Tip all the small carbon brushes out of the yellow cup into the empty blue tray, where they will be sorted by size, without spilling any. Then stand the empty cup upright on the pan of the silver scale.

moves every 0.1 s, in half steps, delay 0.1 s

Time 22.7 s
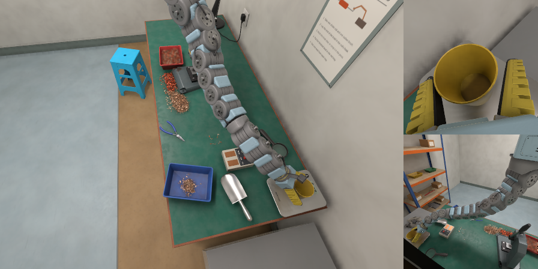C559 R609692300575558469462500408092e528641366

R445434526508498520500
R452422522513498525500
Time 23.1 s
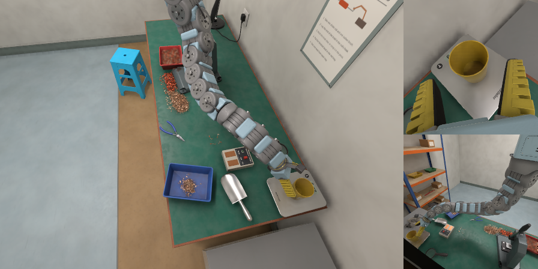C559 R597677305567569471461499408092e515634366

R478450509510500520500
R484474505508500513500
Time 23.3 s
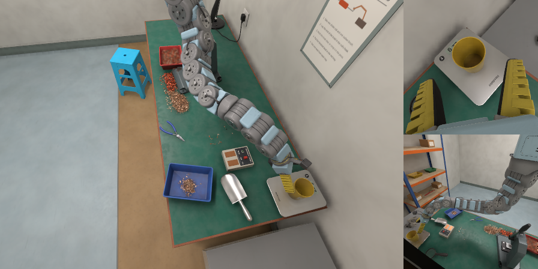C559 R593670307559577475462499408092e515625364

R493490502
R499498502
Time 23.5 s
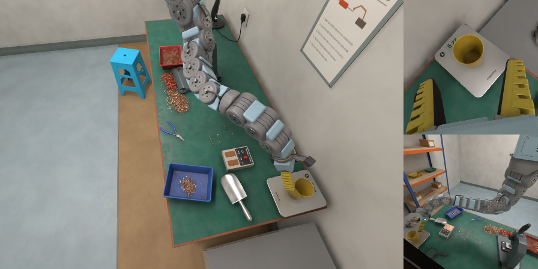C559 R591666307555580476461499408092e515622363

Re504510493
R500500500502500501500
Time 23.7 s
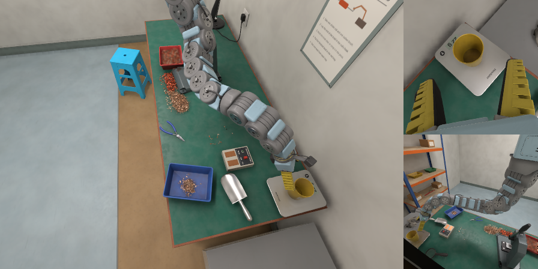C559 R591666308554581477462499408092e516621362

hold
hold
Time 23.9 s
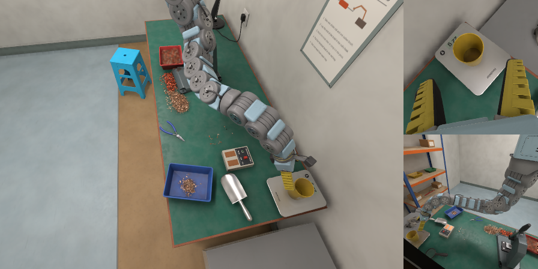C559 R591666308554581478462500408092e516621362

hold
Re497510495
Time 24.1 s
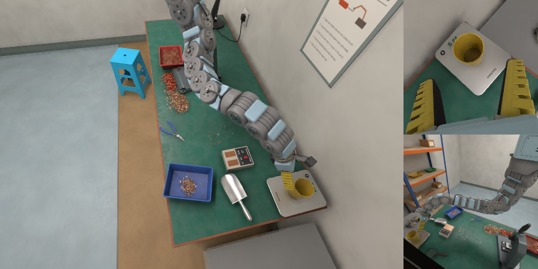C559 R591666308554581478462500408092e516621362

hold
hold
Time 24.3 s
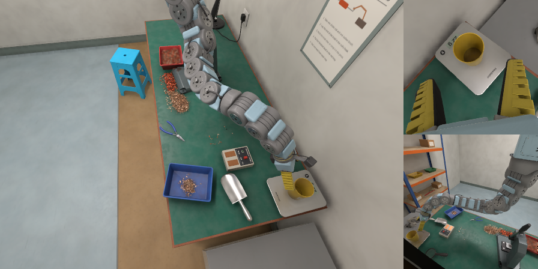C559 R591666308554581478462500408092e516622362

hold
hold
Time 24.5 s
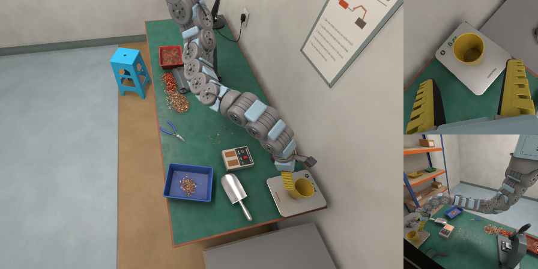C559 R592666308554581478462500408092e516622362

hold
hold
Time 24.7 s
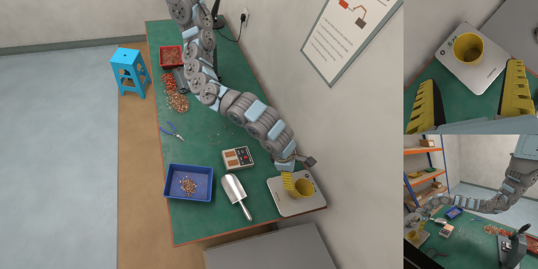C559 R591666308554581478462500408092e516622362

hold
hold
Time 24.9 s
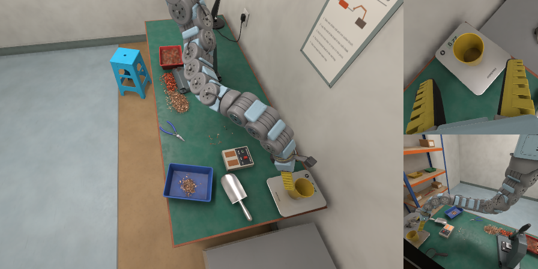C559 R591666308554581478462500408092e516622362

hold
hold
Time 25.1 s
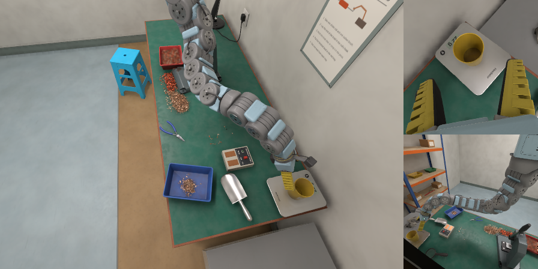C559 R591666308554581478462500408092e516622362

done
